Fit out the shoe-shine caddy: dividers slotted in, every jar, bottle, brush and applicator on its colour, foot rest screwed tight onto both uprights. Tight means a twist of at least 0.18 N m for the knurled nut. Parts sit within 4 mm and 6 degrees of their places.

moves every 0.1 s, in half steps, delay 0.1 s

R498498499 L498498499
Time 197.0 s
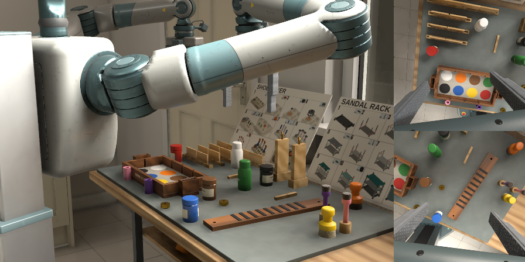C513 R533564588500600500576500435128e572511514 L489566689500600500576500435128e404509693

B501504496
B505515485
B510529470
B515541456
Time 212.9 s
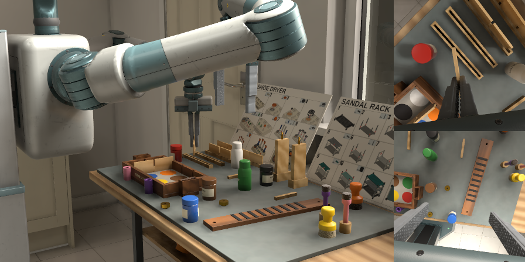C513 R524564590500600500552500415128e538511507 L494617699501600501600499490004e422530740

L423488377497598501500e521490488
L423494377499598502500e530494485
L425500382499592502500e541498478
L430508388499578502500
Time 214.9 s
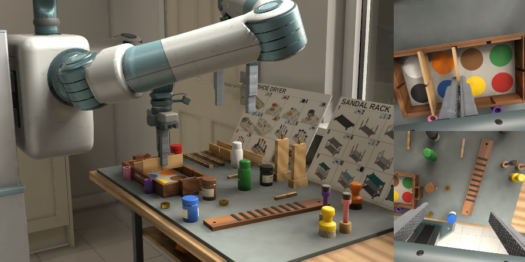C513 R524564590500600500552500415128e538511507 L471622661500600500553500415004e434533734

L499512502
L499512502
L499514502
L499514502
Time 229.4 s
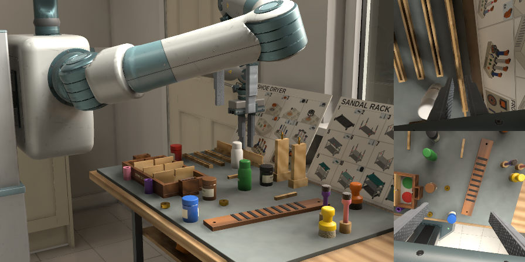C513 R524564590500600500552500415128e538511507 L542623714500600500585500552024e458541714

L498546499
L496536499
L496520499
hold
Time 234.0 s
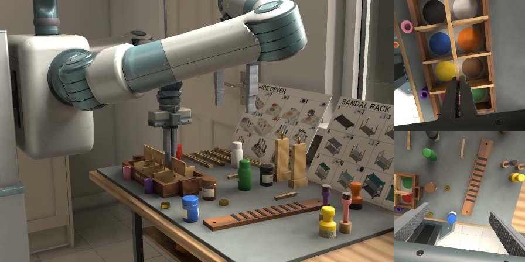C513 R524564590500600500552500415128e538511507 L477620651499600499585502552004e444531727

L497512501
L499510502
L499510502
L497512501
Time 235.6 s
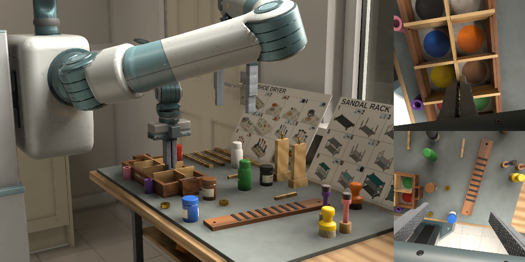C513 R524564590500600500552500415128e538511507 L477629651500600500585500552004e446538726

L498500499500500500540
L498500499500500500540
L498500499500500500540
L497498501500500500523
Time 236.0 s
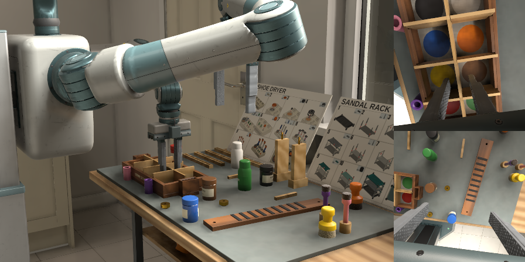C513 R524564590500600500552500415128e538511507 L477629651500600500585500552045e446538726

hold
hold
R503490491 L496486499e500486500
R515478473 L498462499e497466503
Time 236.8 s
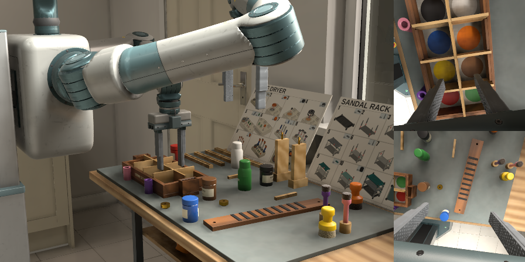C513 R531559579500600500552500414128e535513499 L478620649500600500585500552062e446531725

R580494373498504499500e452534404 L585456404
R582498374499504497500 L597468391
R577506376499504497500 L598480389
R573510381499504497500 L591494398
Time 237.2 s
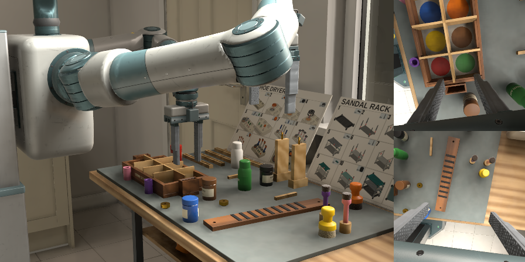C513 R546559557499600501550501413128e527519481 L493613633499600500585501552062e459527712

R563518399 L575506415499500497500e559512410
R547526421 L554518440
R531524451 L530520466
R514516477 L513514485
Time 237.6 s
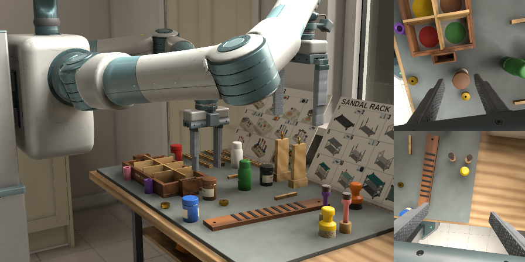C513 R557563539499600501549501413128e520526471 L506614619499600500585501552062e471528695

hold
hold
hold
hold
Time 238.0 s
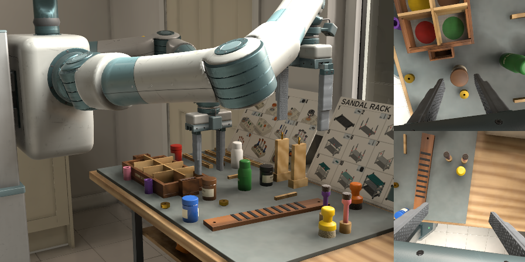C513 R558564538500600500549500413128e518527469 L507615618500600500585500552062e472530693

hold
hold
R495494503
R492494504
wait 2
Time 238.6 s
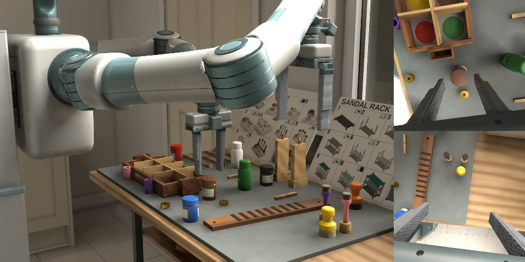C513 R558564538500600500548500413128e518527469 L507615618500600500585500552062e472530693

hold
L497516501
L496534501
L496546501
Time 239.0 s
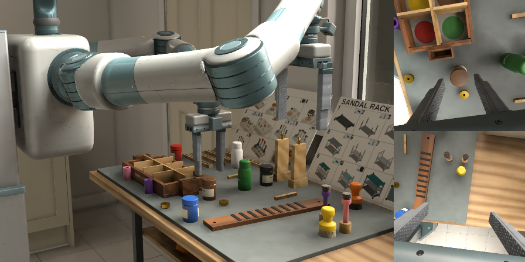C513 R558564538500600500548500413128e518527469 L507617618500600500585500552062e472530693

L496540499
L498526499
hold
hold
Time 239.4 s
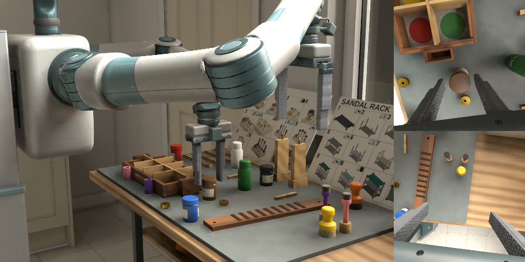C513 R558564538500600500548500413128e518527469 L507624618500600500585500552062e472535692

hold
L497498501500500500475
hold
hold
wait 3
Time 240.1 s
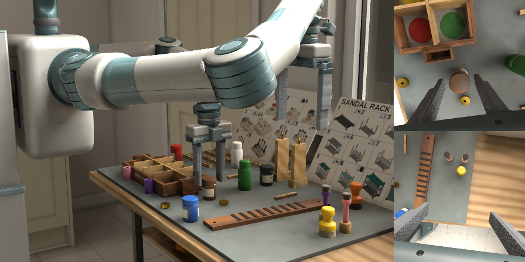C513 R558564538500600500548500413128e518527469 L507624618500600500585500552051e472535692

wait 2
L497492501500500500495
L497466501
L495436503
L486412516
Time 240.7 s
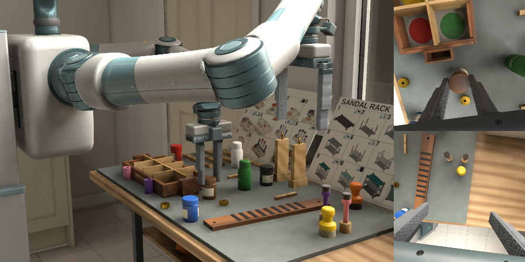C513 R558564538500600500548500413128e518527469 L507622618499600500585500552042e472534693

L475406538
L454416575
L435434607e427454598
L421460630500500500500e406468618
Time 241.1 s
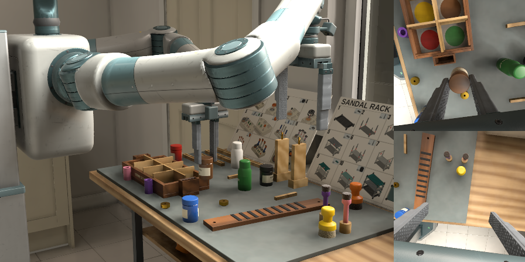C513 R558564538500600500548500413128e518527469 L504607623500600500585500552042e468525699

R497496501 L415480636e398486616
L419502629e396502609
L428516613e404510592
L445528583
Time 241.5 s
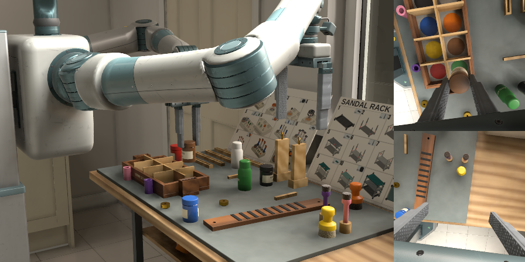C513 R558564538500600500549500413128e518527469 L490602646501600499585500552042e450521720

L463530553
L480522527
hold
hold
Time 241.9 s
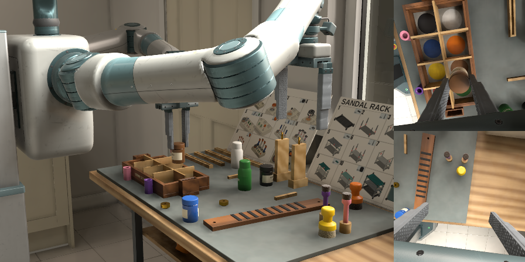C513 R558564538500600500548500413128e518527469 L483607658500600500585500552042e440524729

hold
hold
L497516501
L497536501
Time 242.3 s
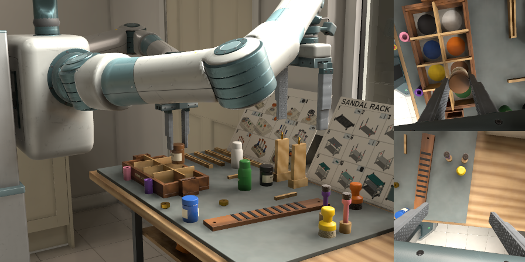C513 R558564538500600500548500413128e518527469 L483608658500600500585500552042e440524729

L497554501
L497558501
L496550501
L497536501
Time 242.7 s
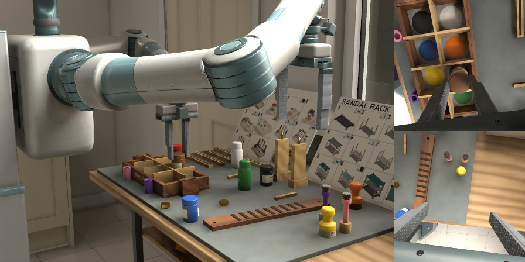C513 R558564538500600500548500413128e518527469 L483617658500600500585500552042e441530729

L497520501
hold
hold
hold
L498498499500500500520
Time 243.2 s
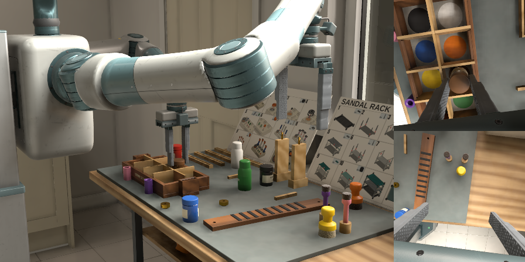C513 R558564538500600500548500413128e518527469 L483621658500600500585500552042e441533729

hold
hold
hold
L496486501
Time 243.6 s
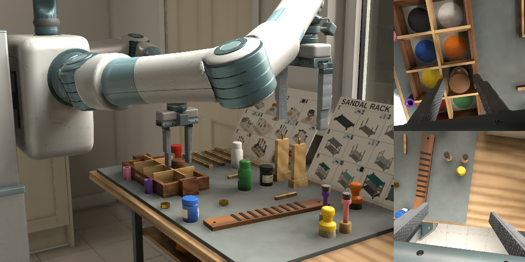C513 R558564538500600500548500413128e518527469 L483621658500600500585500552062e441533729

L496466501
L496452513
L494450536
L492458573e439472539
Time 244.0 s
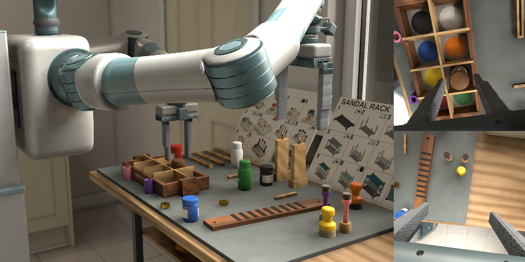C513 R558564538500600500548500413128e518527469 L483615659500600500585500552062e440530730

L490468611e413478551
L487480639e391488561
L485488651e389500556
L485494653e391506550
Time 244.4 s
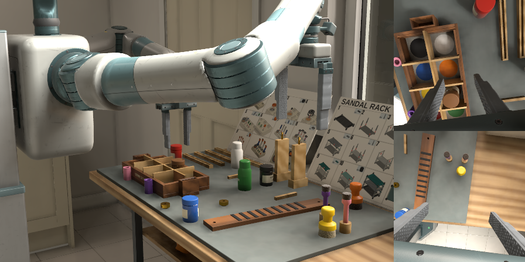C513 R558564538500600500548500413128e518527469 L481610678500600499585500552062e426526738

L485502653e400512540
L487508647e414512530
L485516639
L490522613
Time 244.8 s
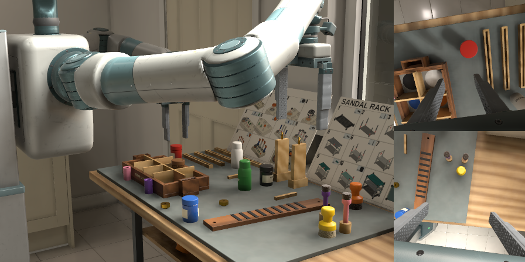C513 R558564538500600500548500413128e518527469 L479611705500600499585501552062e408528746

L492526582
L494524549
hold
hold
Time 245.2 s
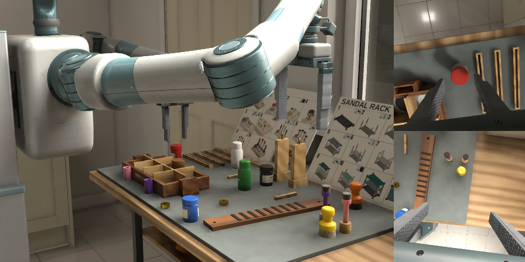C513 R558564538500600500548500413128e518527469 L478615719500600499585501552062e400531748

hold
hold
hold
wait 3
L499518497
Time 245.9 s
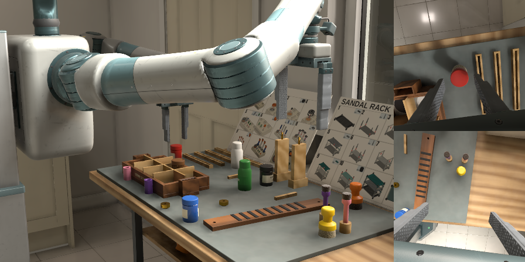C513 R558564538500600500548500413128e518527469 L478615719500600500585500552062e400531748

L499536497
L499546497
L500540500
L498526499
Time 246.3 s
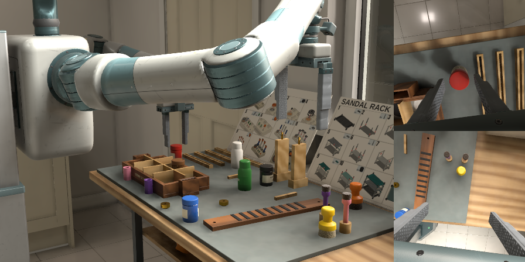C513 R558564538500600500548500413128e518527469 L479621719500600500585500552062e401534748

hold
hold
hold
L498498499501498498475
hold
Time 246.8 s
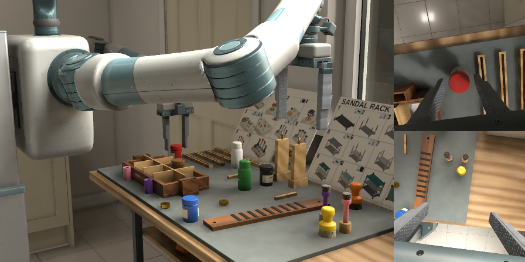C513 R558564538500600500548500413128e518527469 L479624719500600500585500552062e401536748

hold
L497498501500500500500
L498494499
L498474493
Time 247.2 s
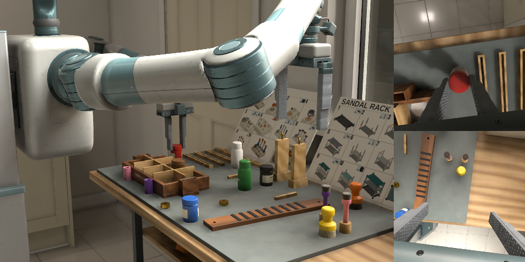C513 R558564538500600500548500413128e518527469 L478624719500600500585500553042e401536748

L498448480e505470497
L498426449e515458494
L497418415e531454489
L496426385e547460484
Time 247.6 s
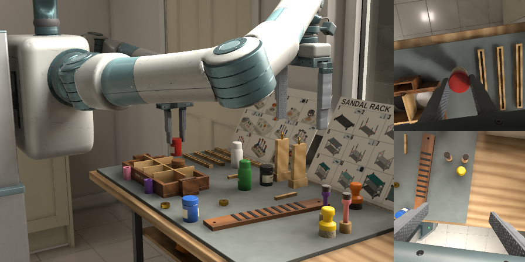C513 R558564538500600500548500413128e518527469 L479615713501600500585499553042e401532748

L496436368e565462477
L496450361e575468472
L495458357e585470465
L496468355e594472458
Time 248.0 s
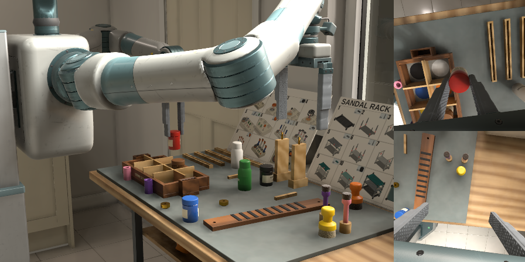C513 R558564538500600500548500413128e518527469 L478604691500600501585499553042e411524744

L494474353e601474449
L494482353e606476441
L494488353e609478431
L494498353e613484422
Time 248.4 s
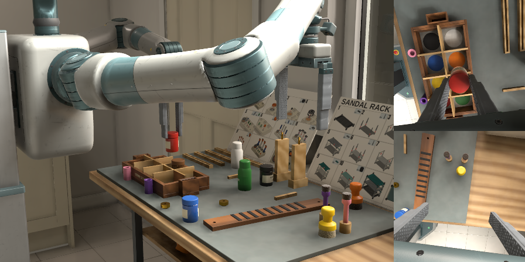C513 R558564538500600500548500413128e518527469 L478600665500600501585499553042e429519736

L495506357
L496520372
L495530395
L496536431
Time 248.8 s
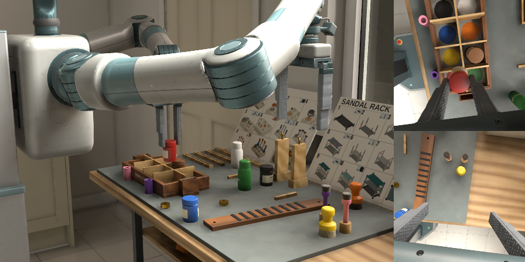C513 R558564538500600500548500413128e518527469 L478602641500600501585499553042e449517720

L496532461
L497522484
hold
hold
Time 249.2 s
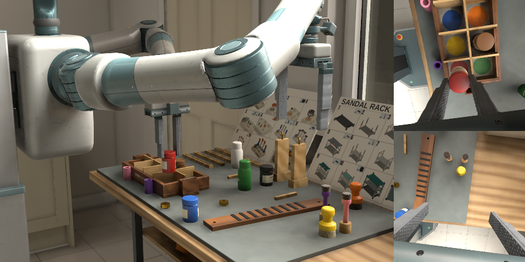C513 R558564538500600500548500413128e518527469 L477608633500600500585500553042e457521713

hold
hold
hold
L497498503
hold
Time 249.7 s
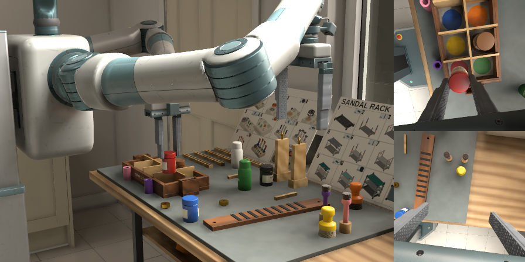C513 R558564538500600500548500413128e518527469 L477608633500600500585500553042e457522713

L497498503
hold
hold
L497516501
L496536501
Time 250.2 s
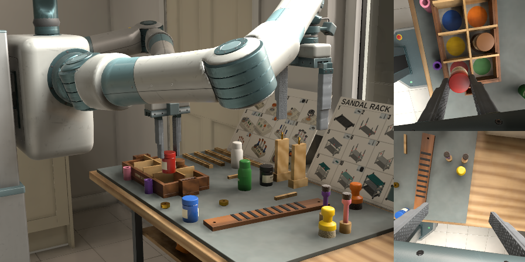C513 R558564538500600500548500413128e518527469 L477608634500600500585500553042e456522714

L496554501
L498558499e509540499
L498550499e506534500
L498536499e504526501
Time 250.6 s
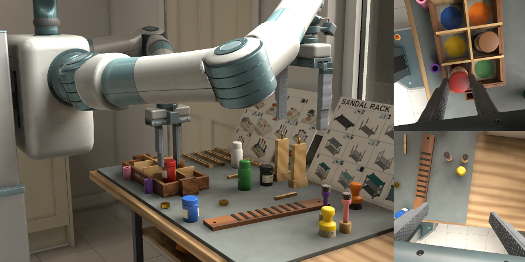C513 R558564538500600500548500413128e518527469 L477616634500600500585500553042e458528713

L496518501e502516501
L497506501e503506499
hold
hold
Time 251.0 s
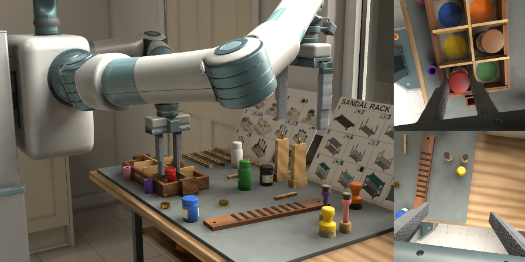C513 R558564538500600500548500413128e518527469 L477621634500600500585500553042e458531713

hold
L498500499498500499512
hold
L498498499
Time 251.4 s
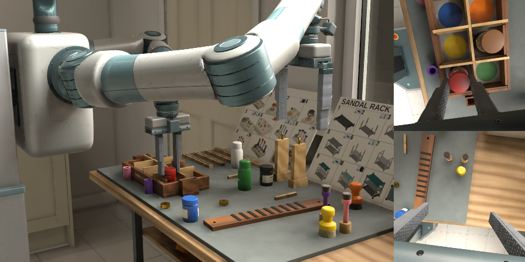C513 R558564538500600500548500413128e518526469 L477621634500600500585500553042e458531713

L498498499500500500500
hold
hold
hold
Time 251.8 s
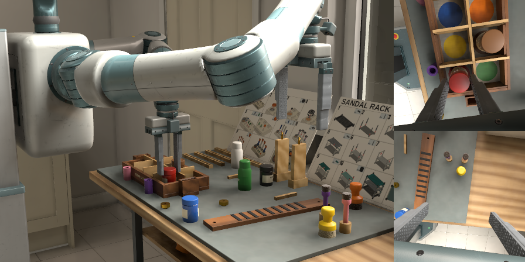C513 R558564538500600500548500413128e518526469 L477621634500600500585500553054e458531713

hold
L497496501
L497480501
L502464501
L524450504
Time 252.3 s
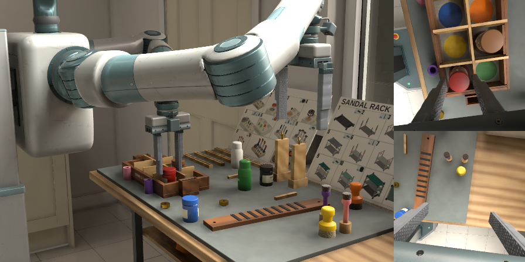C513 R558564538500600500548500413128e518526469 L477619634500600500585500553054e458530713

L551448504
L588452508
L617458510
L633466513
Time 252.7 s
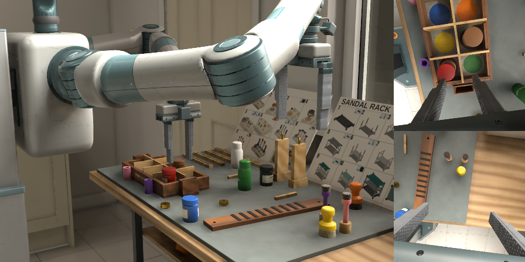C513 R558564538500600500548500413128e518526469 L488611634500600500585500553054e458525713

L639470513e530492460
L641476513
L641482513
L631490512
